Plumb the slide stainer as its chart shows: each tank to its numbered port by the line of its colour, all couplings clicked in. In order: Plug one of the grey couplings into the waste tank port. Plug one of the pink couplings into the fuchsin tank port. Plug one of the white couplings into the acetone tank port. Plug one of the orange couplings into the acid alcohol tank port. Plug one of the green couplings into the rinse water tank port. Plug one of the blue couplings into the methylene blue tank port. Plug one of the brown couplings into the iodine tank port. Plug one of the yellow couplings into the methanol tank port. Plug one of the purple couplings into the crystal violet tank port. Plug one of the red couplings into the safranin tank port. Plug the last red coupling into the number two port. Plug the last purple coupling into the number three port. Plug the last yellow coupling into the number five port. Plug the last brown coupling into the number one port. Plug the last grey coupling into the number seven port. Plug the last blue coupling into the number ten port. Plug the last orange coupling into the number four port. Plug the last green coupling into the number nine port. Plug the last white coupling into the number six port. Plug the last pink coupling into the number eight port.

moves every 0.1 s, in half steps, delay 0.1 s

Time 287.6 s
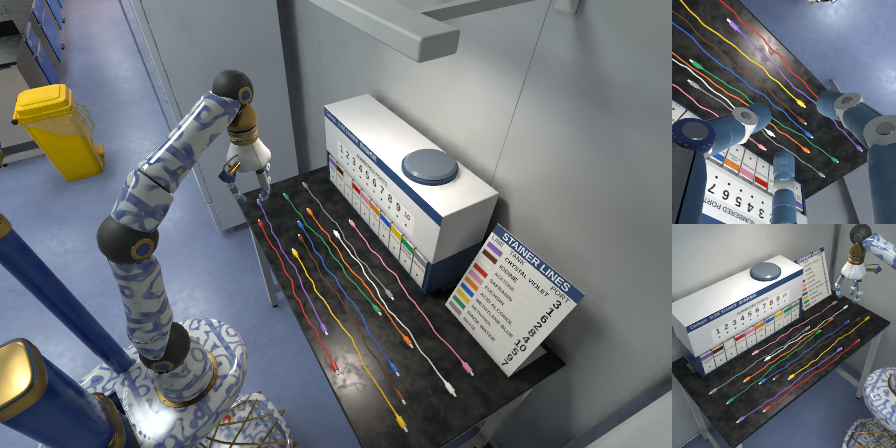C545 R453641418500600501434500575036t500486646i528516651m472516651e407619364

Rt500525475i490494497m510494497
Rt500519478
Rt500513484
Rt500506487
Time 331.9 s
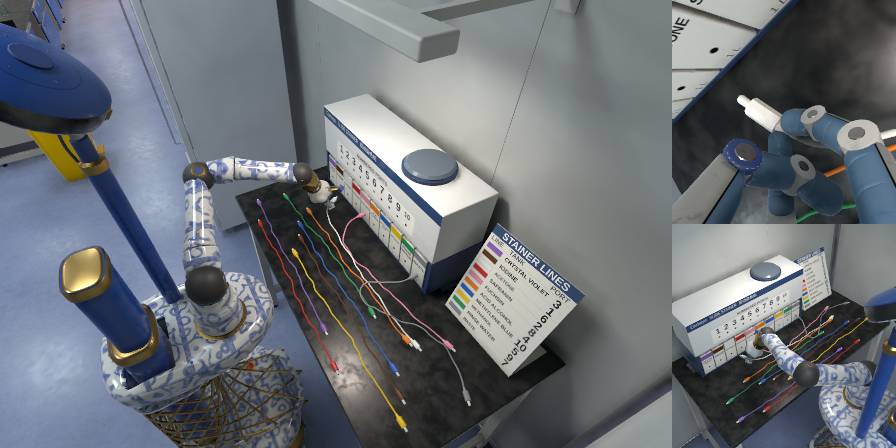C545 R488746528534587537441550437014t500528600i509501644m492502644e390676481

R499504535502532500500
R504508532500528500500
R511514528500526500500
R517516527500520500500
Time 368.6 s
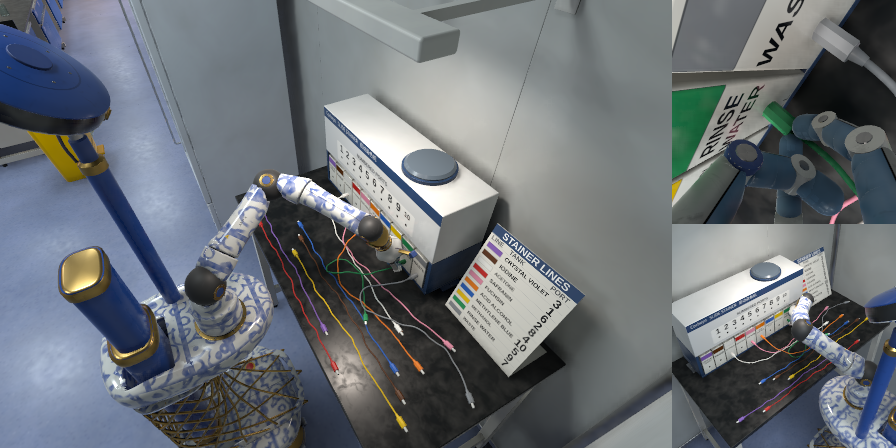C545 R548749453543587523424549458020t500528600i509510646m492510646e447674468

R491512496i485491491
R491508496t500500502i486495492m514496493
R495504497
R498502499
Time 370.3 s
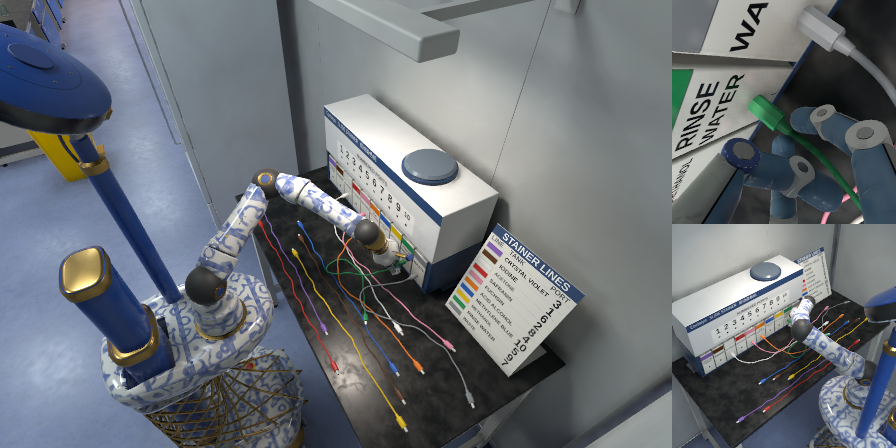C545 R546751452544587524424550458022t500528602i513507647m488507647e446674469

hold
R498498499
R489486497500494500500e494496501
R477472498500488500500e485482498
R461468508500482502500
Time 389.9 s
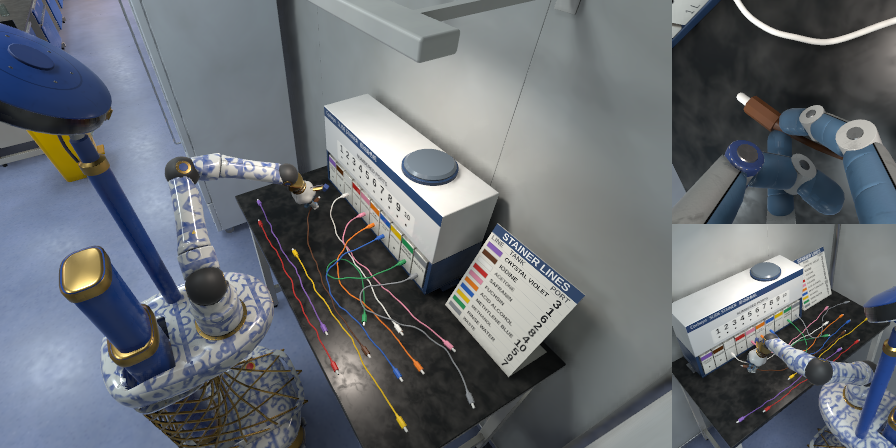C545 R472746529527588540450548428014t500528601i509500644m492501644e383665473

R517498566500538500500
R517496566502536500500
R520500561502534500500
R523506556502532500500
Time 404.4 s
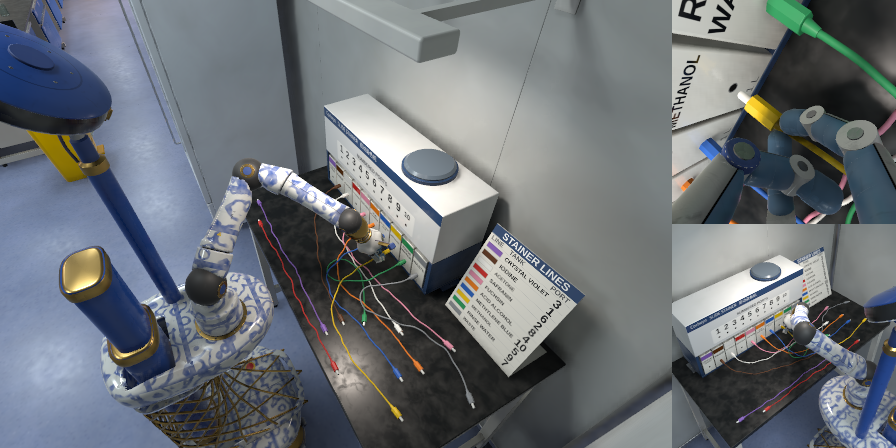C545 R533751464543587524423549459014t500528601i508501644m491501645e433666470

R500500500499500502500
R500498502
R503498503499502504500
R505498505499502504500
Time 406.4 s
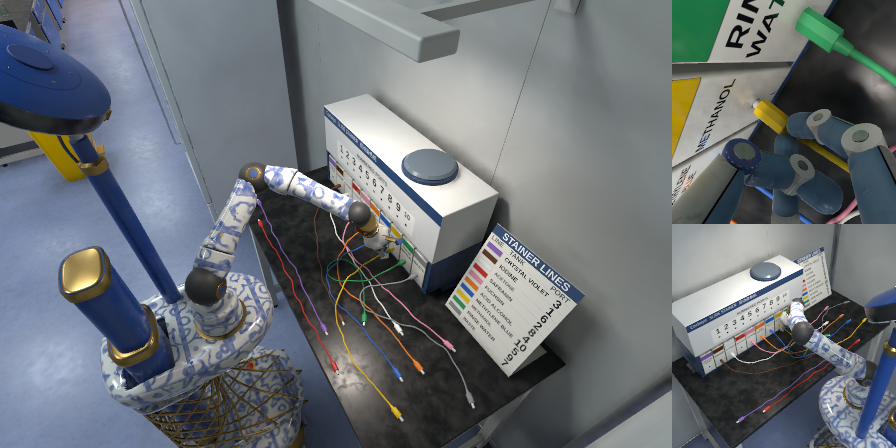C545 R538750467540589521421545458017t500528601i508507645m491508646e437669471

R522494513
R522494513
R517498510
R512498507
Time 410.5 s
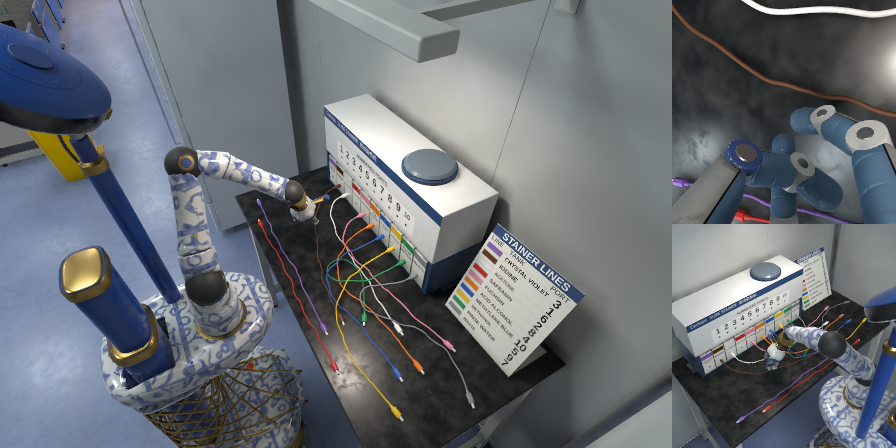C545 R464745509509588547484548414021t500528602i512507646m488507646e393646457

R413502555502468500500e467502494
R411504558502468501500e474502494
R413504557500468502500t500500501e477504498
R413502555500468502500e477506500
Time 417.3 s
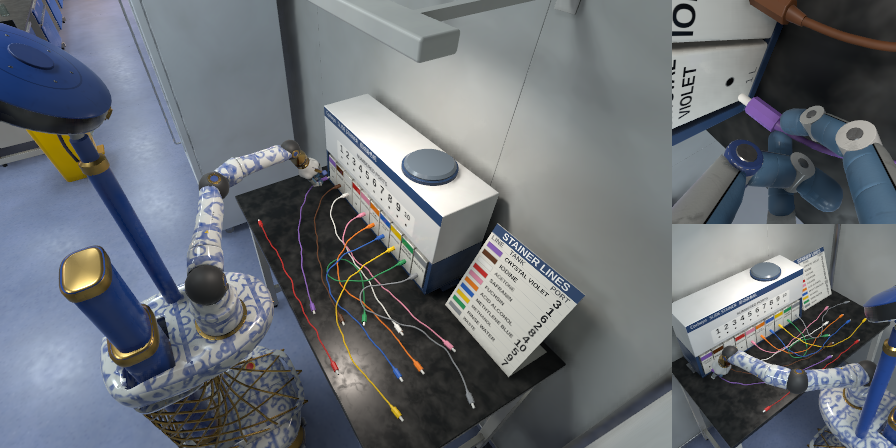C545 R477751569537586535418548469014t500528602i508501645m491502644e397691488

R500500498502500500500
hold
hold
R503500503500502500500
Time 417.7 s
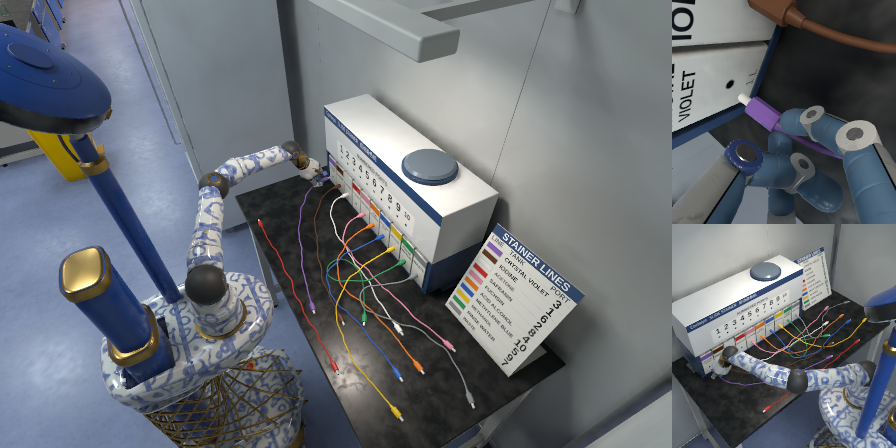C545 R477751569538586536418549469014t500528602i508501645m491502644e396691488

R507500504499502502500
R507500504499502502500
R507500502499502502500
R502500501
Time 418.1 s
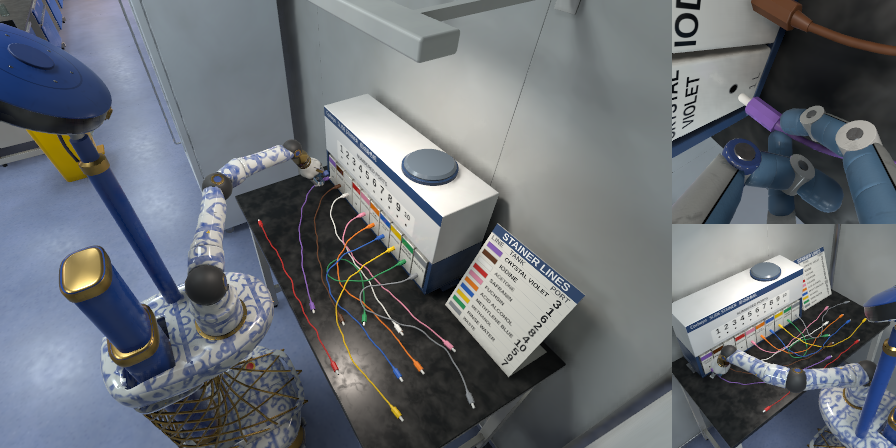C545 R478751570537586534417547470014t500528602i508501645m491502644e399692489

hold
hold
hold
R504500501500502500500
R507500502
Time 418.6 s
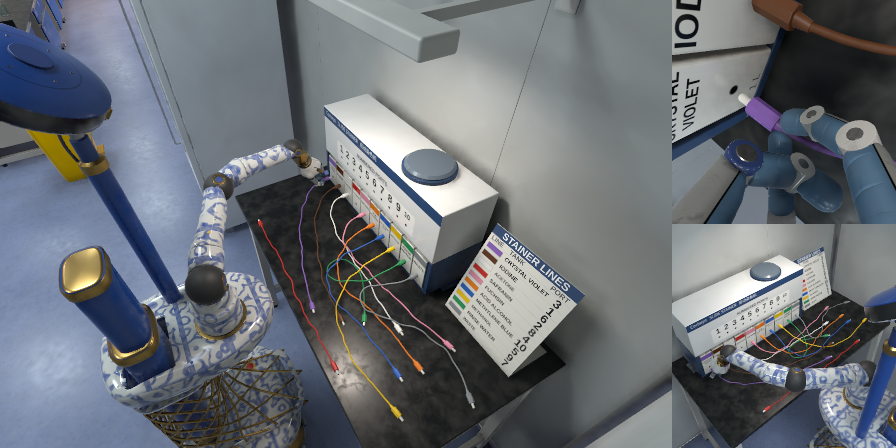C545 R479751570537587534417547470014t500528602i508501645m491502644e400693489

R507498502
R505498503
R505500503
R507500504
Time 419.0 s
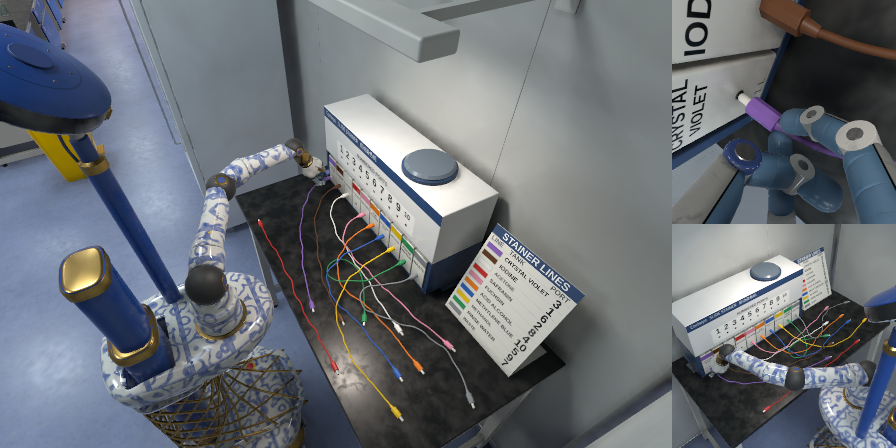C545 R480751571537587534417547471014t500528602i508501645m491502644e402694489

R509498504
R511498503
R512498505
R512496505
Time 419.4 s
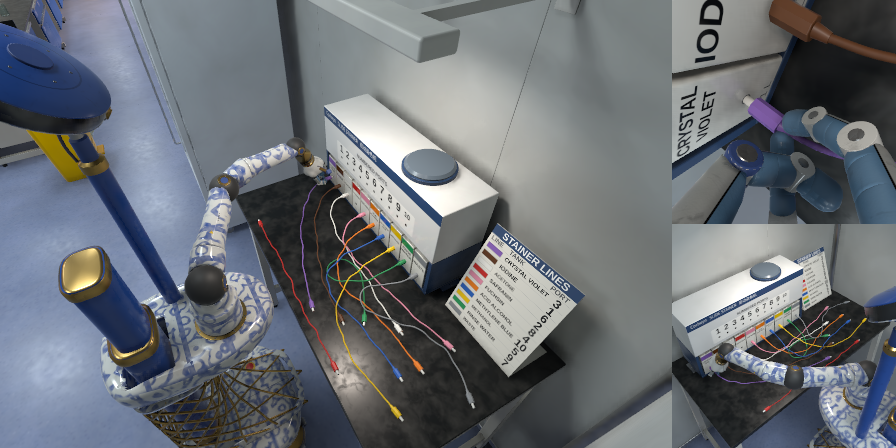C545 R482751571537587533417547471015t500528602i508503645m491504645e404694489

R511498503
hold
hold
hold
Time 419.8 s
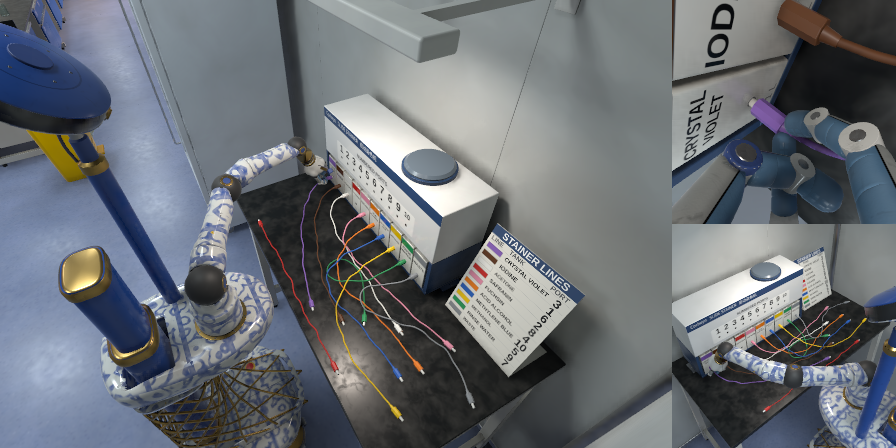C545 R483751572537587533417547471016t500528602i508504646m491505645e406695489

R511498501
R516498504
R518498506
R520496507
R522494507
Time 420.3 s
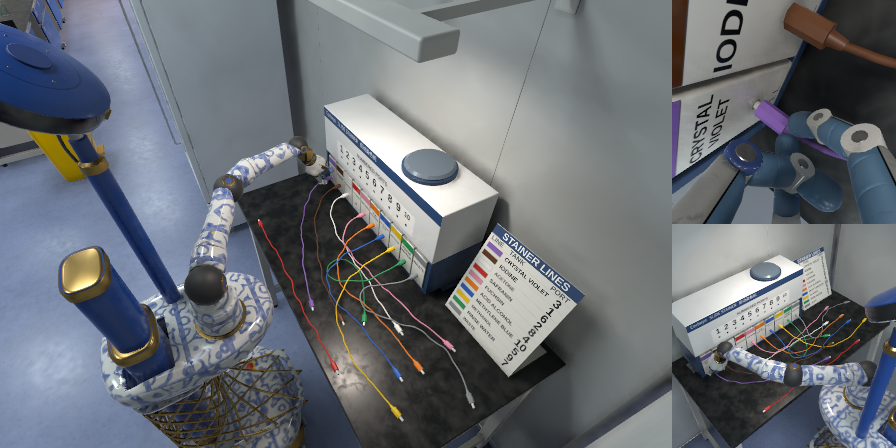C545 R484750572537587533417546470018t500528602i509508646m492508645e408695490

R525494508
R522496507t500500499
hold
R504504501
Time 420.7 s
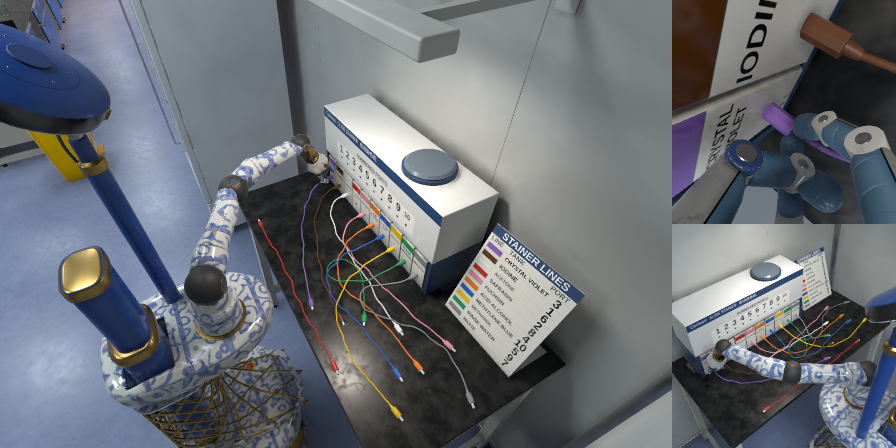C545 R486749573536587533416546470022t500528602i509512647m492512646e412696489

R495510495t500500501
R490510494i485490491
R492508494i486495493m514495493
hold
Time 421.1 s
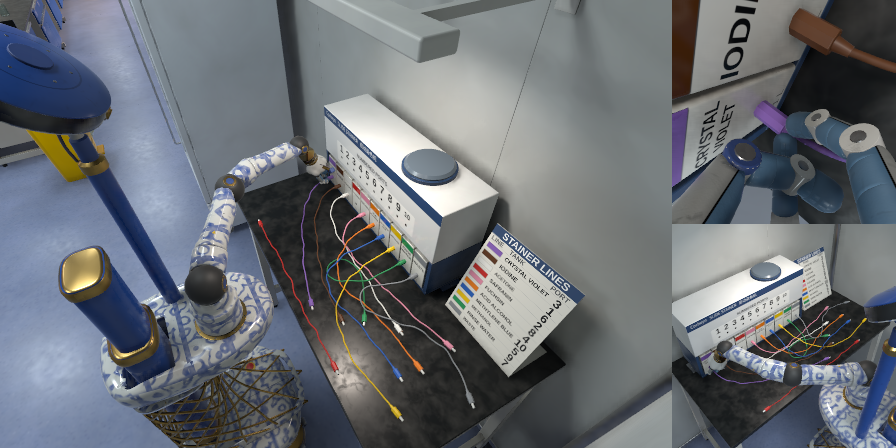C545 R484750572537587534417547471016t500528602i508505646m491505645e408695490

R498502499
hold
hold
Rt500500499i505503500m496502500
Ri509505499m493504500
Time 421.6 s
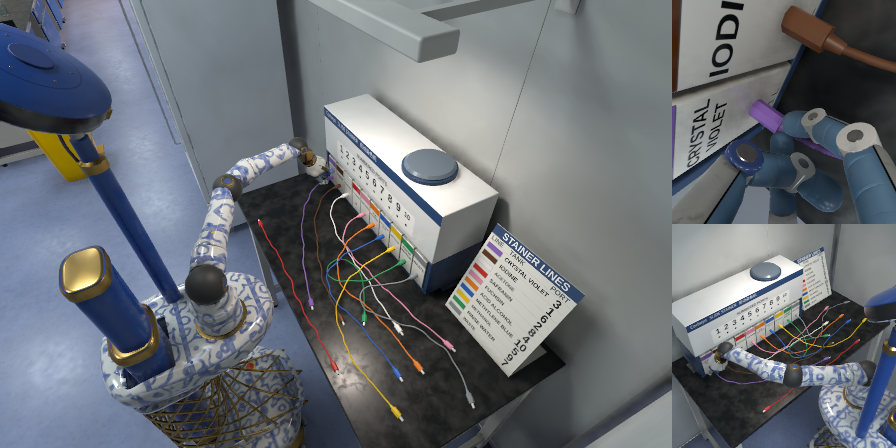C545 R484751572537587534417547471015t500528602i508503645m491504645e406695490

Ri508506499m491506499
Rt500500501i506504500m494505500
Ri500501501m501501501
Ri497499502m504499502
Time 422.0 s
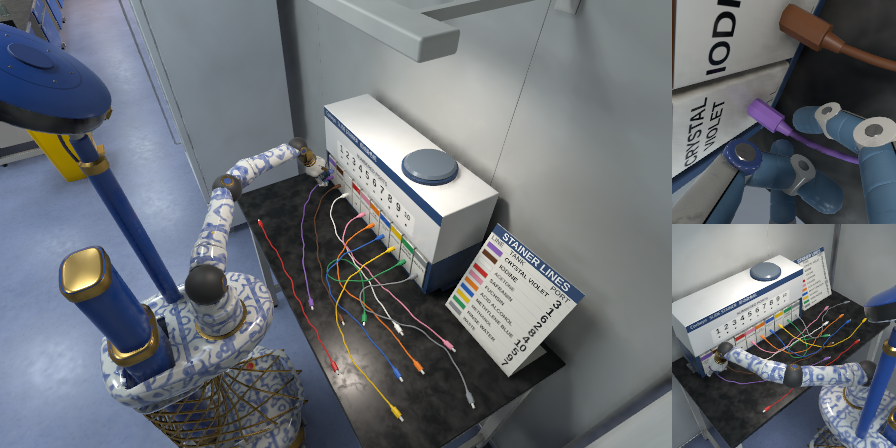C545 R483751572537587534417547471027t500528602i515508644m483508644e406695490

Rm505498501
Ri497499501m503498501
Ri498499500
hold
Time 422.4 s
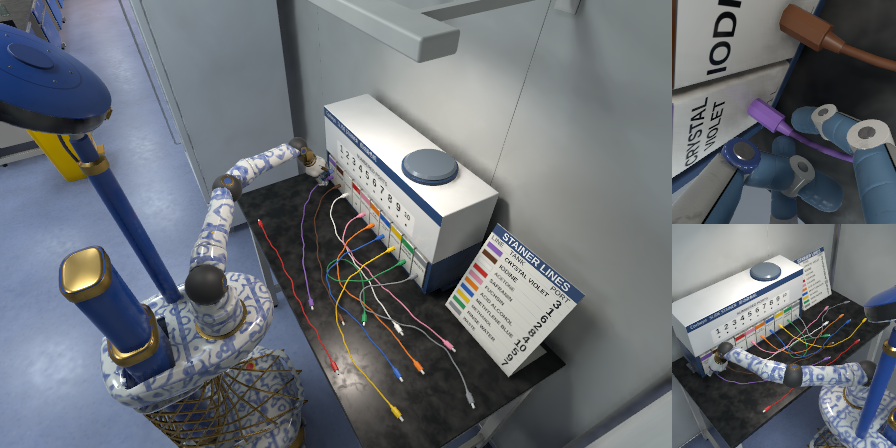C545 R484751572537587534417547471022t500528602i513507647m487507646e406695490

Rm501500500
hold
R500498498
R494486491500496500500
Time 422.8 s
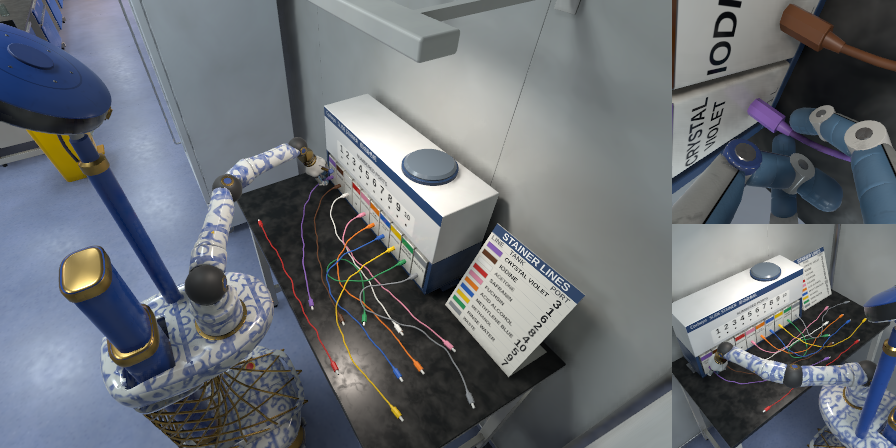C545 R484751572537587534417547471021t500528603i512507646m488507647e406695490

R483474482498490500500
R472468470498482499500
R465470461498476499500
R457478453498470499500e447448476
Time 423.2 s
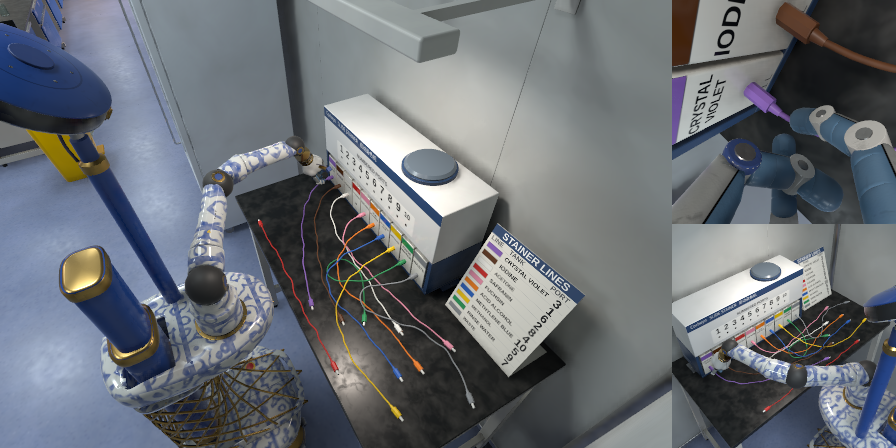C545 R479746567534587537421547462021t500528603i512507646m488507647e400688488

R454490448495466497500t500500499e448448472
R451498446495466497500
R452502448495466497500
R452504448495464497500
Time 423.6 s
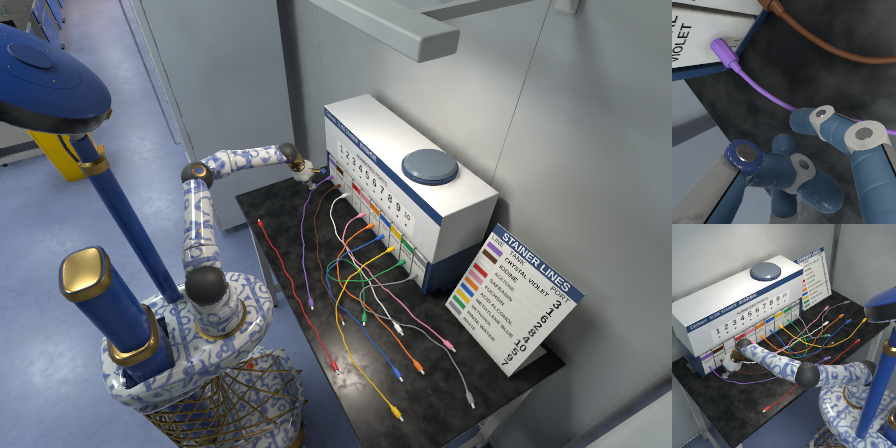C545 R468744556526587543434548442021t500528602i512507646m488507647e389676481

R452504448497464497500t500500501
R454504448497464497500
R454504448495464497500
R454502448497464497500e493458463
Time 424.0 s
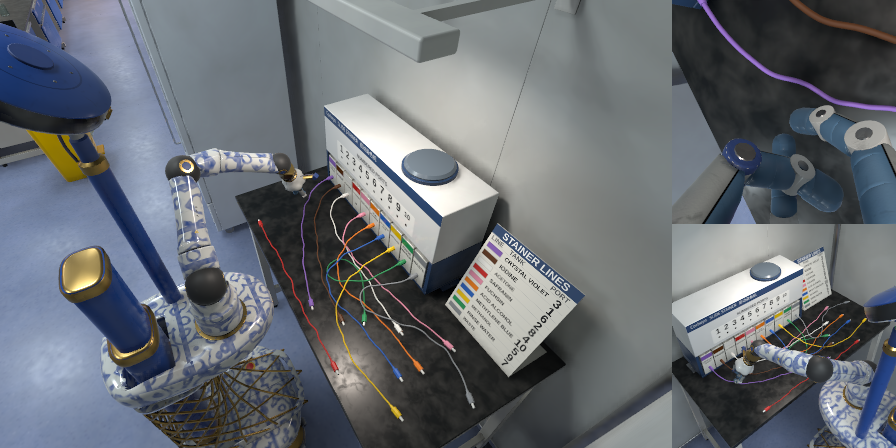C545 R458745545516586548454549426021t500528602i512507646m488507647e385664472

R452504448498464499500e495462462
R452504448498464499500e498462461
R454504450497464497500t500500499
R454502450497464497500
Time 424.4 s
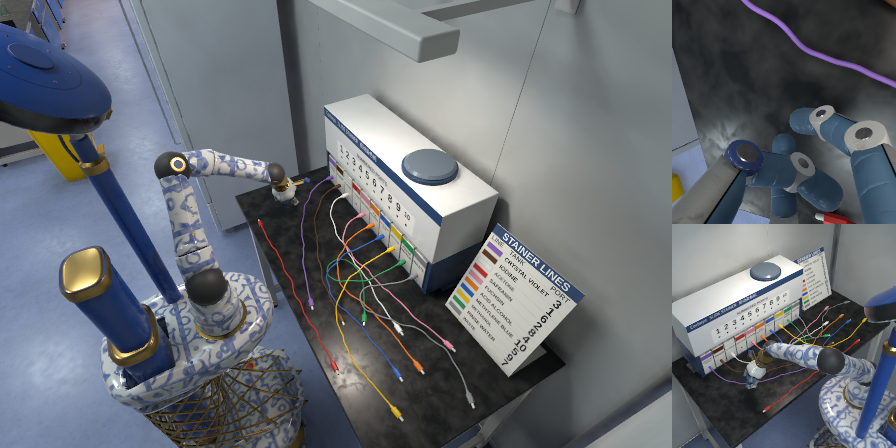C545 R445746532504587550481549415021t500528602i512507646m488507647e383652461

R454502450500464498500
R454504448500464498500
R454504448499462496500e505472462
R454504450499462496500t500500501
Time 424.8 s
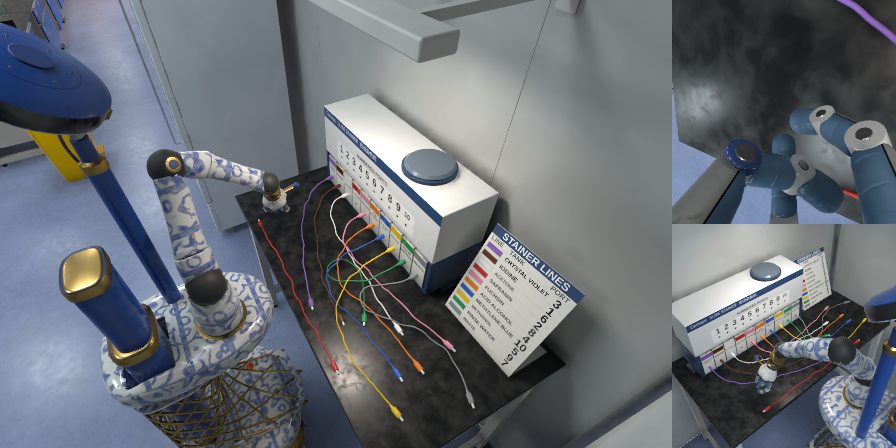C545 R436746522493586550503550413021t500528602i512507646m488507647e385646453

R455506454500464498500
R459512459500468498500
R463520468500470498500
R472526478500474498500
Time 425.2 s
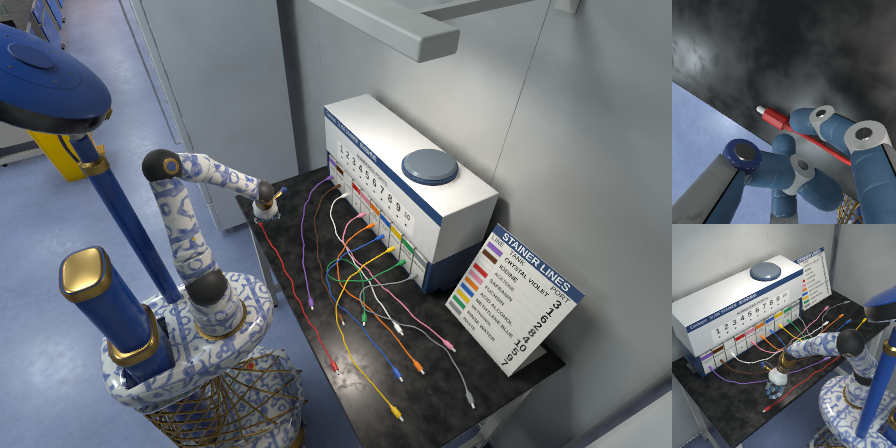C545 R425749511482587547529550418021t500528603i512507646m488507647e387640445

R478532487500478498500t500500499e497512521
R484532494500484500500t500500498e495518530
R492528500500492500500t500500499
R499516502500496500500
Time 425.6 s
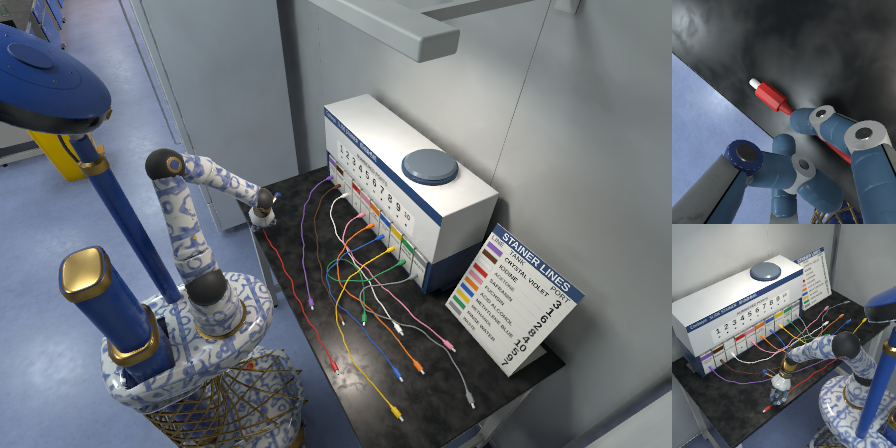C545 R421756509477587544539550423021t500528601i512507646m488507647e387644451

Rt500500501
R500500500t500500501
hold
hold
R498502507
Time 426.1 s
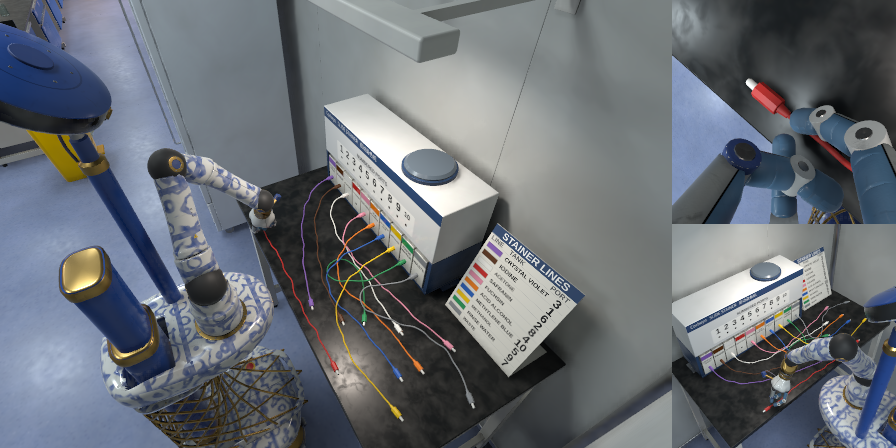C545 R421757509477587544540550423021t500529602i512507646m488507647e387644452

R496506516502502500500
R496512516t500500499
R496518509500502500500
R498516507
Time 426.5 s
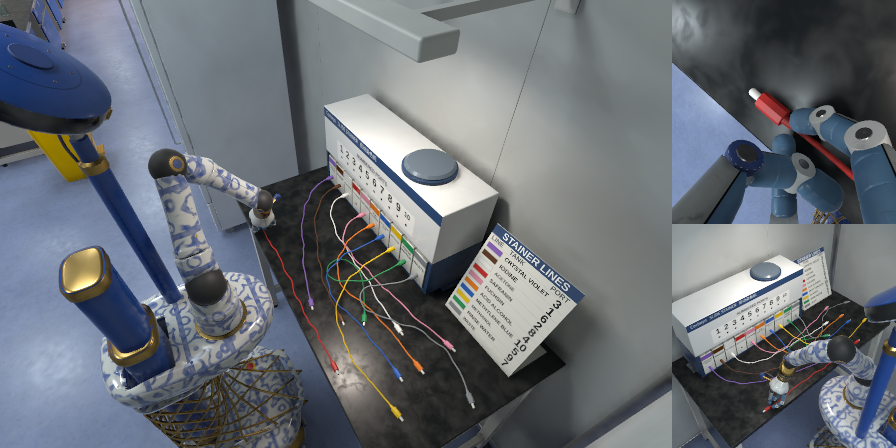C545 R420759512478587545539550423021t500528602i512507646m488507647e386646453

R499512504
Rt500500501
Ri501502501m499503501
Ri502504503m498505502
Ri502505503m497506503
Ri491498497m509498497
Rt500500499i481491488m519492488
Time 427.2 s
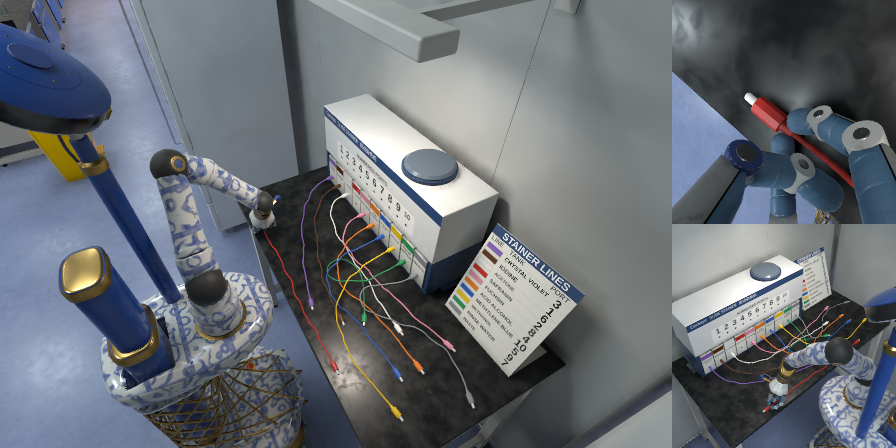C545 R420760513478586545538550423019t500528602i511505646m489505646e386647456

Ri483492488m517492488
R500502500i484495490m515495490
Ri485499492m515499492
Rm515501493
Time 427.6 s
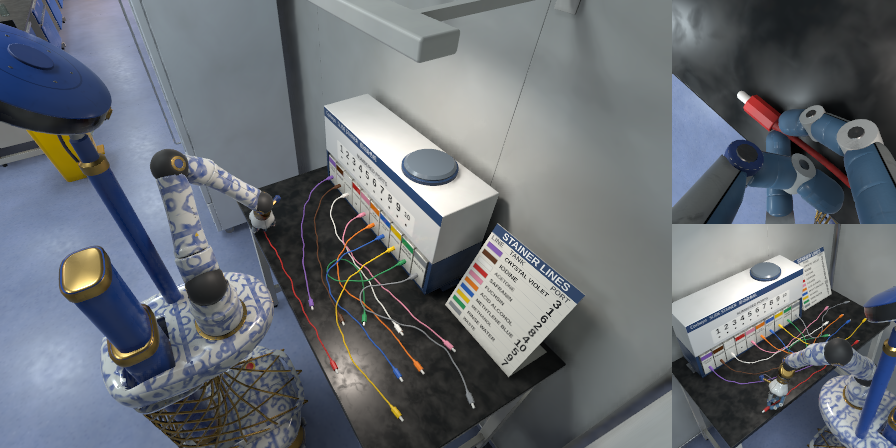C545 R420761513478587545539550423014t500529601i508500643m491500643e386647456

Rt500500501
hold
hold
hold
R502482500500504500500
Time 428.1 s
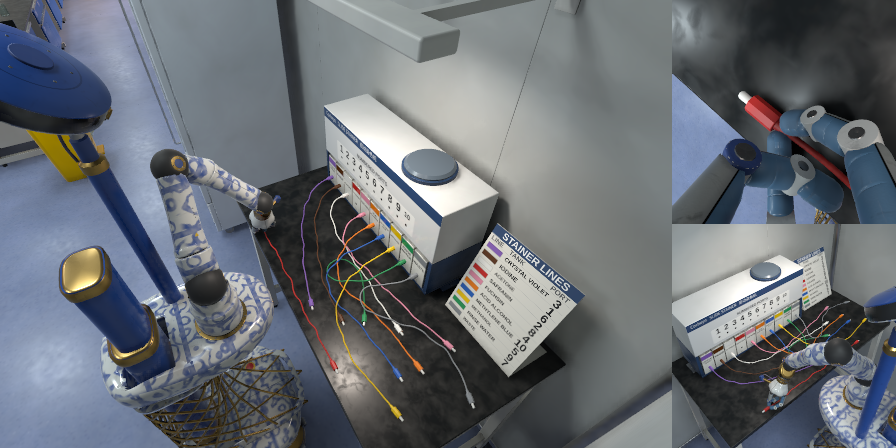C545 R420761513478587545539550423014t500529602i508501644m491501644e386647456

R504464501500508500500
R513452501500514500500e498474459
R525448502500520500500e497476457
R538456503500528500500e500482469
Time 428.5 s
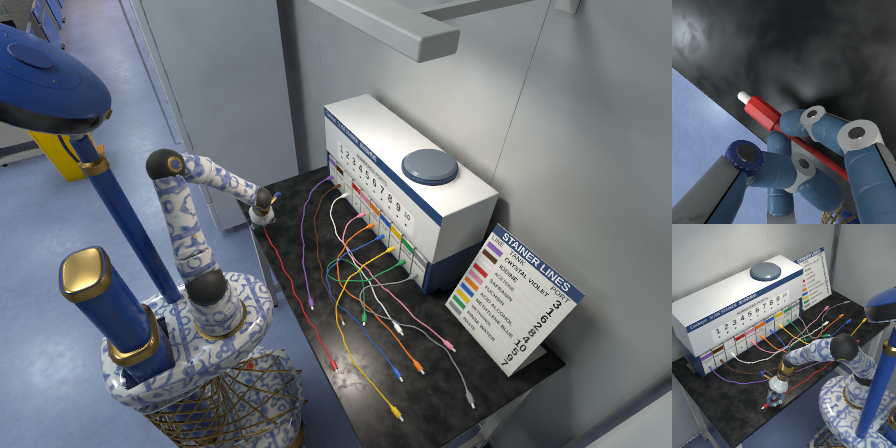C545 R422754513481587546534550420014t500529602i508501644m491501644e386643450

R551468506500534500500e501492487
R559484506500534500500e499504504
R561494505500534500500e498510517
R562498507500536500500
